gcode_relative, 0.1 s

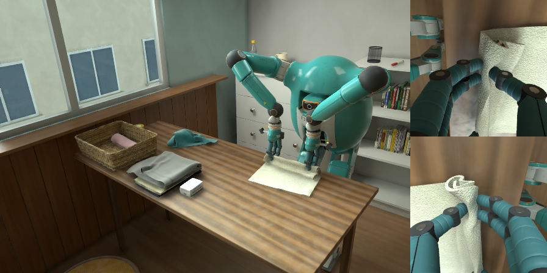R 343 -100 802, 1 0 -100, -100 -6 -1, 10, tips 0 -23 145, 12 5 147, -12 3 146. L 330 86 803, -1 0 -100, 100 6 -1, 7, tips 0 21 145, 12 -2 146, -12 -2 146. Base. Camera 1610 655 1557, -66 -63 -40, -67 74 -6

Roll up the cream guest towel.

T1 G91 G1 X3.5 Y0.1 Z4.5 A-0.4 B4.1 C0.0 S0.5
T2 G91 G1 X3.8 Y0.1 Z4.7 A-0.5 B4.0 C0.2 S0.4
